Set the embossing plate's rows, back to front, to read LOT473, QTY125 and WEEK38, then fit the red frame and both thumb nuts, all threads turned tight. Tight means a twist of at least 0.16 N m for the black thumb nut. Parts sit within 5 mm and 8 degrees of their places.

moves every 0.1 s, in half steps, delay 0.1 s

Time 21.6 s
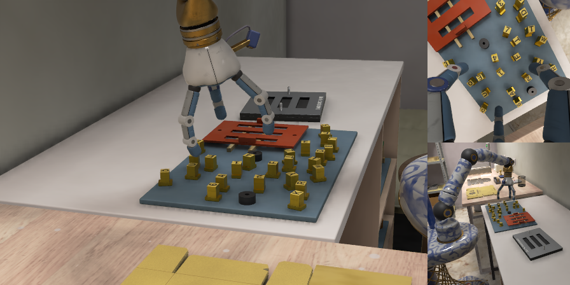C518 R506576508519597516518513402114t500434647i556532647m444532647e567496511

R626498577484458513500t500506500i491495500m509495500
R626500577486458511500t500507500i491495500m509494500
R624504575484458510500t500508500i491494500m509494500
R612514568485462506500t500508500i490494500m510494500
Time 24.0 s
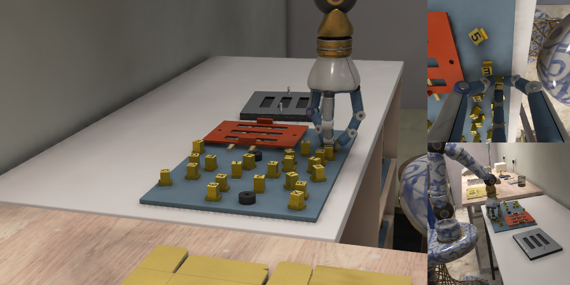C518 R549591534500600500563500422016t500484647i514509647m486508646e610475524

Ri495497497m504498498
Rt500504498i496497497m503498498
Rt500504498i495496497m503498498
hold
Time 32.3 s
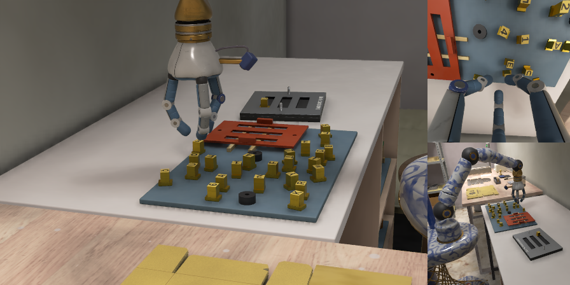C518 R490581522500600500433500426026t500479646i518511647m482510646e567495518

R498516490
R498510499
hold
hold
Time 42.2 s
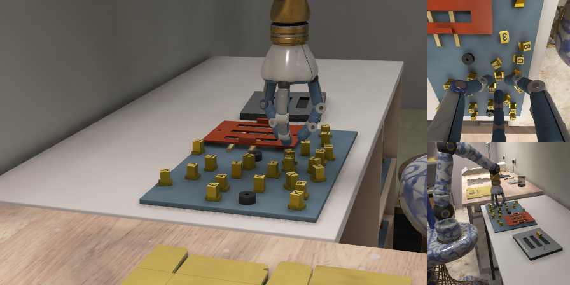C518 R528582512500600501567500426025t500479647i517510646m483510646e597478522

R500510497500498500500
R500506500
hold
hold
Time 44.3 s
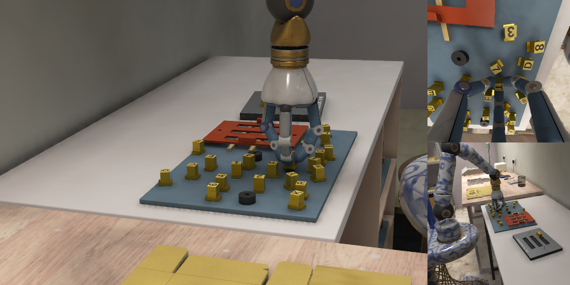C518 R528590511500600500571500429013t500485646i513508645m488507645e594479521

R499446527501522498500
R499462546500538500500t500506498i494495497m504497498
R498480568500558500500t500506497i493495496m505496497
R497494586500570500500t500507496i492494495m506496496
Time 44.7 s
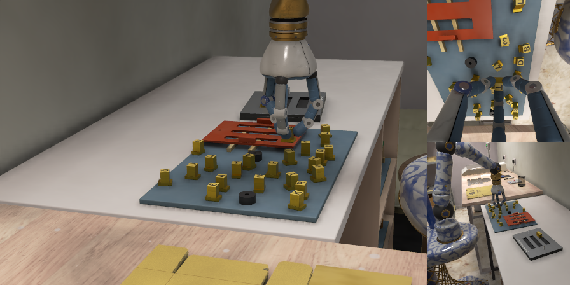C518 R528579516500600500559500419013t500485646i513508645m488507645e599478522

R498500594500578500500
R499500597500582500500t500507497m506496497
R500500598501582498500i493494496
R499500600501582498500
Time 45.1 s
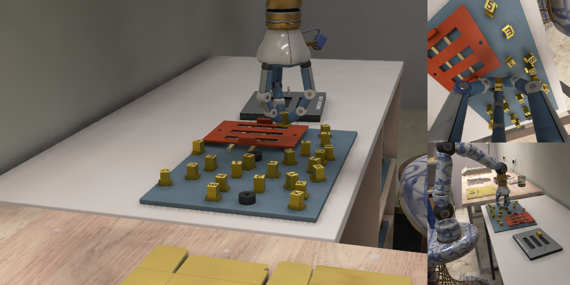C518 R528579535500600499509499400012t500486645i513508645m489506645e599478525

R499500600500582500500
R499500597500582500500
R497500598501582498500
R497500598503582500500
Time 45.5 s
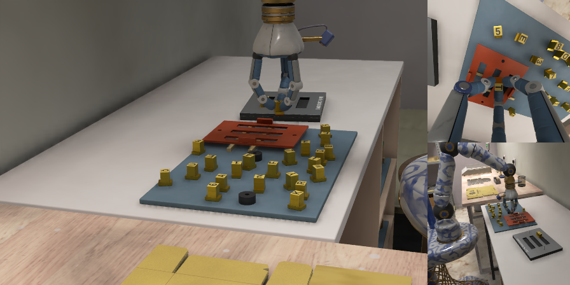C518 R528579555500600499452499412012t500486646i513508645m489506645e595479529

R500500598502582501500
R500500598502582501500
R499500597500582500500
R499500597501582498500
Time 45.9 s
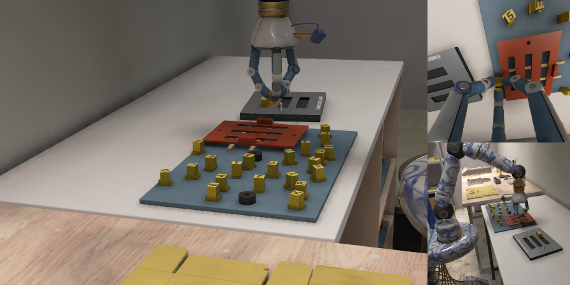C518 R527579576500600499411500455012t500486646i513508645m489506645e588482534

R499500597503582500500
R499500597502582501500e455532530
R500500598502582501500i493493496
R498500594500578500500
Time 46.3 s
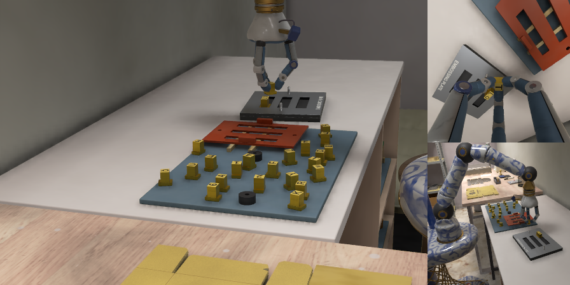C518 R527579596500600500401500512012t500486646i513508645m489506645e580488541

R499504587500572500500
R500508572502560501500
R501514547502540501500
R500520528502524501500
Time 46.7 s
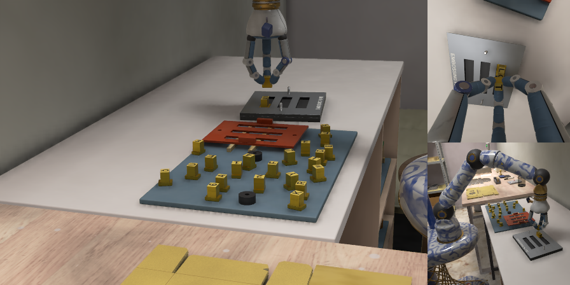C518 R527580613500600499419501559012t500486646i513507645m489506645e572496549

R498518512
R500512503
hold
R500500500500500500500
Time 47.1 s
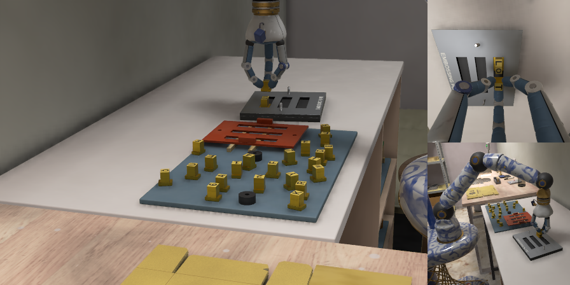C518 R527583617500600500426500568012t500486646i513507645m489506645e570499552

R498500499
hold
hold
Rt500508496i493493495m505497497
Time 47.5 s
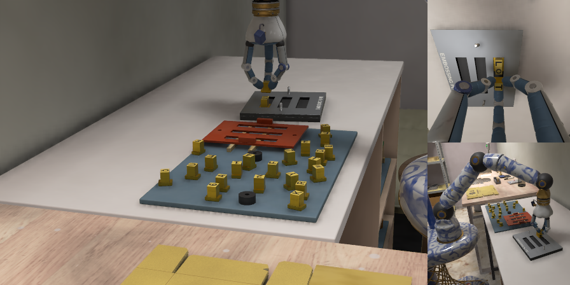C518 R527583617500600500426500568012t500486646i513507645m489506645e570499552

hold
hold
R503508503496500502500
R503516505492498501500
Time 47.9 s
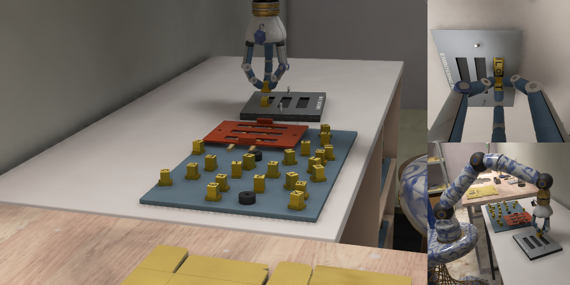C518 R527583617500600500426500568012t500486646i513507645m489507645e570499552

R503522505
R502522501
R500520497
R500518497m504496498
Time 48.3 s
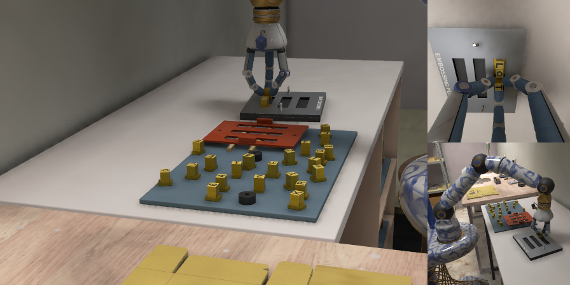C518 R527588618500600496426502567012t500486646i513507645m489507645e569501555

R500516497
R500512497
hold
hold
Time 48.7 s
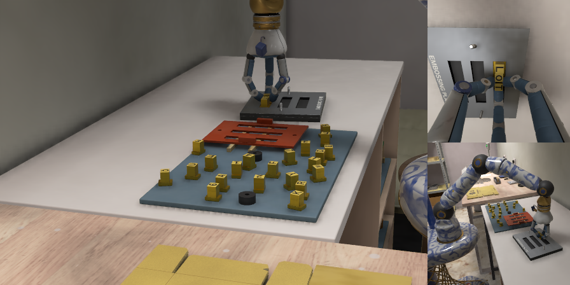C518 R527591617499600496426502567012t500486646i513507645m488506645e569502555

hold
Rt500504498i496496498m502498499
Rt500499500i499500500m501500500
Ri501500500m499500500
R500502500t500499500i502501500m498501500
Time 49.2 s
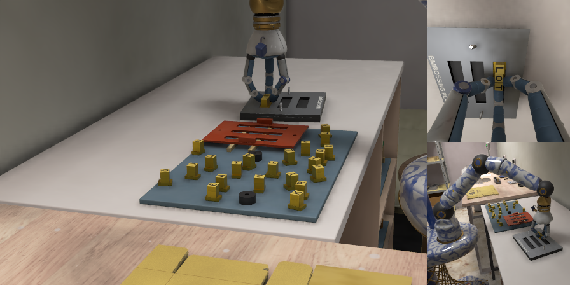C518 R527591617499600496426502567014t500485646i513508645m488507646e569502555

Rt500498500i502501500m498501500
R500500500t500498500i502501500m498501500
Rt500498500m498501500
Rt500498500m497502500
R500494500t500498501i501500501m497502501
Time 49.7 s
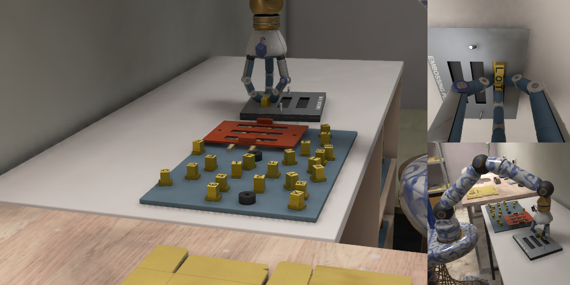C518 R527591617500600496426502567019t500482646i516509645m486508645e568502555

R500486500t500498500i501501501
R500470497t500498500i501501501m498501501
R498452490500498500500
R496448471500490500500i501500500m499501500
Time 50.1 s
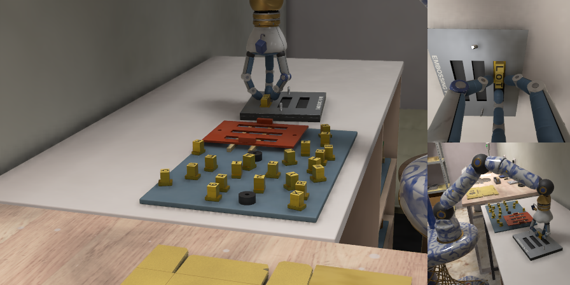C518 R527588617499600496426502567024t500480646i517510646m483510646e569501554

R493460445500482500500
R487478417500474500500
R483492394500466500500
R482498377501462498500
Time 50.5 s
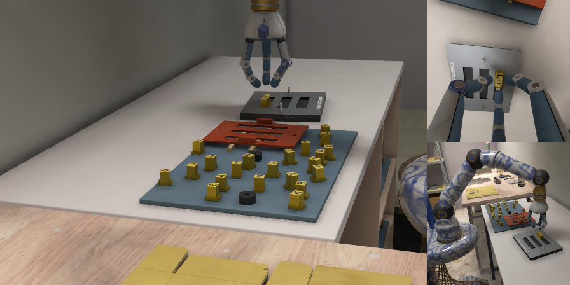C518 R526580606499600496419502558025t500479646i518510646m482510646e573494547

R481498368501460498500
R481498368500458500500
R481500368500458500500e527476445
R482500367500458500500
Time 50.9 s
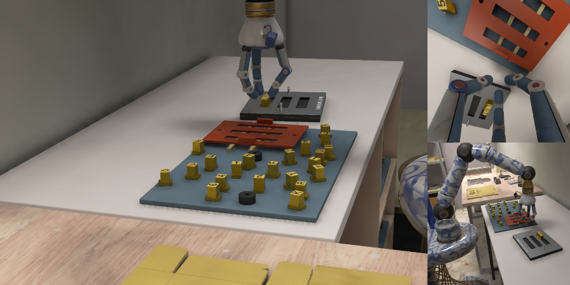C518 R521580580500600498405501533025t500479646i518510646m482510646e580487535

R479500367500460500500
R481500371500458500500
R481500371500458500500
R482500367500458500500
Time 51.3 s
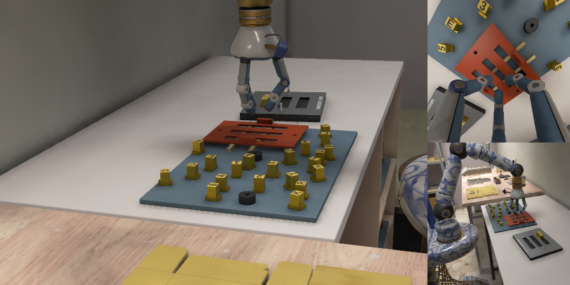C518 R517580553501600499400501503025t500479646i518510646m482510646e585483525

R481498371502460501500
R482502382500464503500
R485508398499468502500
R489514424498476499500
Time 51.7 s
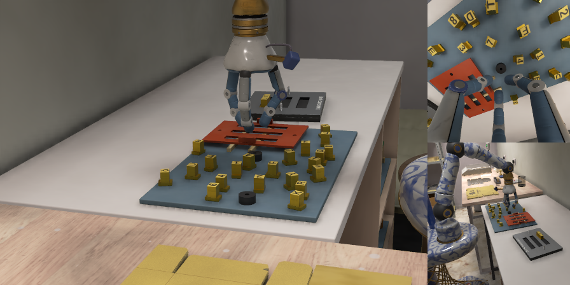C518 R513580527500600501403500474025t500479646i518510646m482510646e586483518

R494520454500486500500
R498522477499494502500
R499516492
R498508499
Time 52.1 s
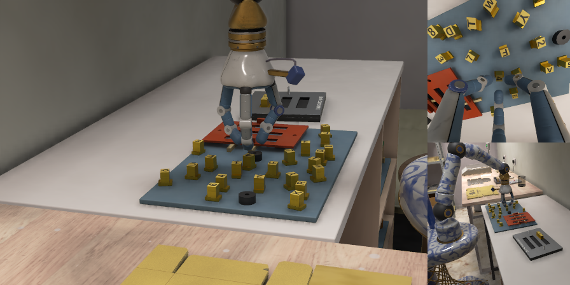C518 R512584515500600501407500463025t500479646i518510646m482510646e584484515

hold
hold
hold
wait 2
R499516504500498500500t500504500i496498500m504498500
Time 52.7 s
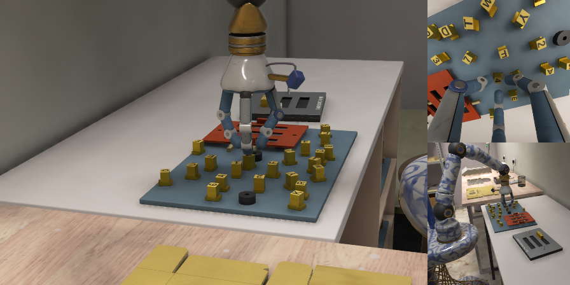C518 R512585515500600500407500463025t500479646i518510646m482510646e583484515

R499532507500496500500
R499534504t500504500m504498500
R500524503t500504500i497498500m504498500
R500512500t500502499i497498498m503498498
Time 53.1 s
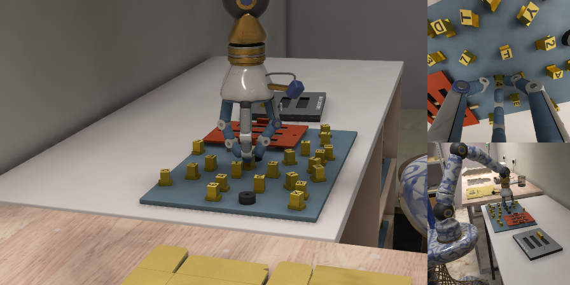C518 R511590516500600500408500461018t500483646i515509646m485509646e581485515

Rt500504497i493496496m506496496
R500500500t500502498i495497497m504498497
Rt500504499i495496498m504498499
Rt500505499i494496498m504498499
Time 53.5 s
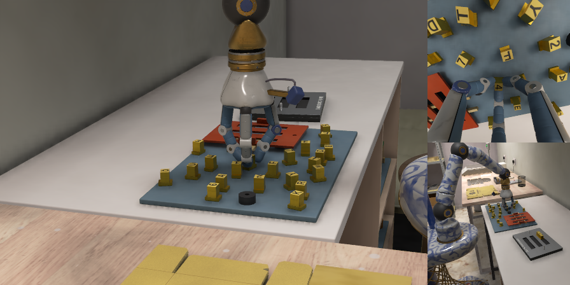C518 R511592516500600500408500461013t500485645i513508645m489506645e580486515

hold
Rm505498498
hold
R500498500i495495497
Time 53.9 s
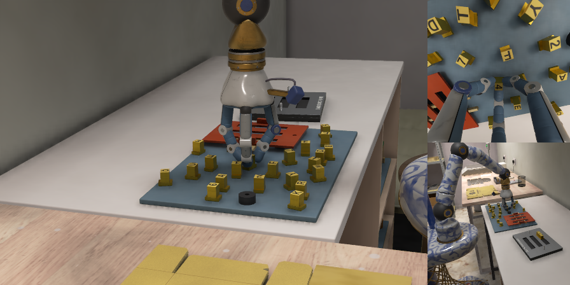C518 R511591516500600500408500461012t500485646i513508646m489506645e580486515

R500490500
R500480500
R501458506500502500500
R501442514500504500500
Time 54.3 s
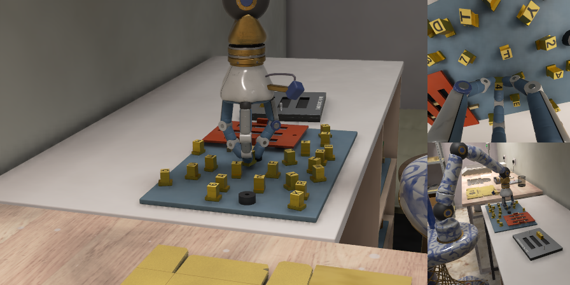C518 R511589516500600500408500461012t500485646i513507646m489506645e581485515

R507446536500512500500
R509462564500520500500t500506497i493495496m505497497
R514482597501528498500i492494496m506496497
R518494618501536498500t500507497i491494495m507496496e502498523
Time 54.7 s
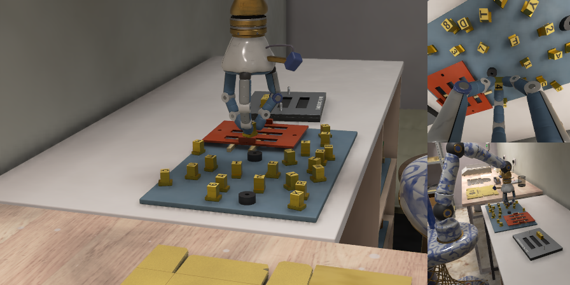C518 R513579525499600500404499471012t500485646i513507646m489506645e586483518

R520498630500542500500e495502525
R521500636500542500500
R521500639500542500500t500506497i493494496m505497497
R520500640501542498500t500505498i494495497m504498498
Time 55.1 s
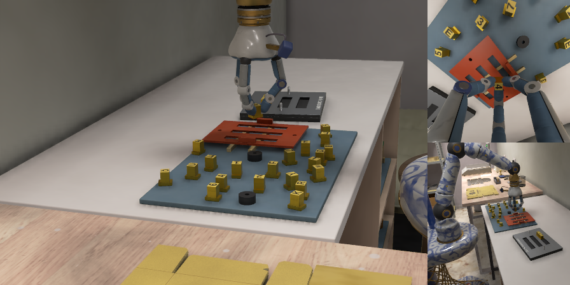C518 R517579553500600500400500500012t500485646i513507646m489506645e586483524

R520498637501544498500t500506497i493494496m505497497
R521500636503542500500t500505498i494495497m504498498
R521500636502542501500
R521500636502542501500t500506497i493494496m505497497
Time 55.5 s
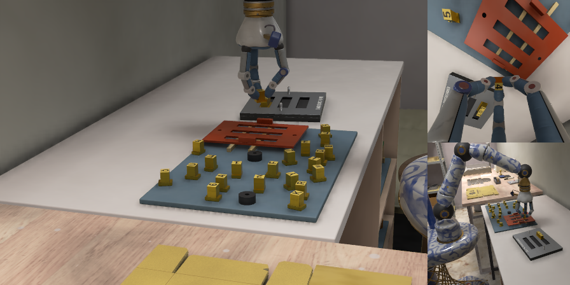C518 R522579581500600500405500530012t500485646i513507646m489506645e581486532

R521500636500542500500t500507497i492493495m506496497
R519500632502540501500t500506497i493494496m505497497
R518504618502536501500t500507497i492493495m506496497
R516508598503532500500
